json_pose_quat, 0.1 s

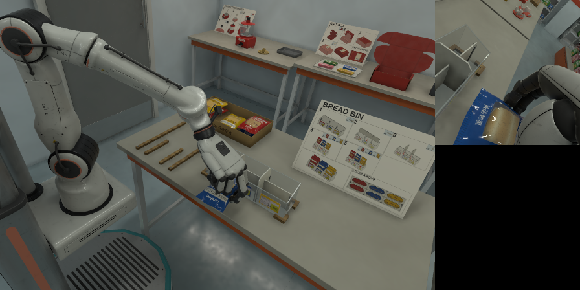R 316 -393 104, -1 1 -100, 0 -100 -1, 60, tips 21 22 177, 34 104 178, 9 104 178, -14 57 92, -30 56 83. Base. Camera -212 -718 723, 67 46 -59, 61 -79 7
{"arm": {"position": [0.316, -0.393, 0.104], "rotation": [0.006, -1.000, -0.002, 0.006], "gripper": 0.060, "thumb": [0.021, 0.022, 0.177], "index": [0.034, 0.104, 0.178], "middle": [0.009, 0.104, 0.178], "ring": [-0.014, 0.057, 0.092], "little": [-0.030, 0.056, 0.083]}, "base": [0.000, 0.000, 0.000]}

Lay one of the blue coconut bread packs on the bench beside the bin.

{"arm": {"position": [0.328, -0.408, 0.061], "rotation": [0.003, -1.000, 0.001, 0.002], "gripper": 0.045, "thumb": [0.021, 0.029, 0.177], "index": [0.033, 0.102, 0.178], "middle": [0.009, 0.101, 0.178], "ring": [-0.014, 0.057, 0.093]}}
